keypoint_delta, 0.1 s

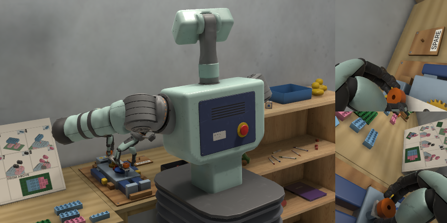R -174 655 1594, 1 100 1, -98 1 -22, 33, tips 12 17 105, 20 62 105, 6 62 105. L -259 654 1736, -1 100 -1, -1 -1 -100, 20, tips 13 -22 104, 20 -55 105, 6 -56 105. Base. Camera 754, 0 27 96, 100 2 0

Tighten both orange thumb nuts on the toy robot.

R499499502492501522506500474t500500500i500500500m500500500 L498500500490500520512500484t501481494i499509497m499508497 B500500500
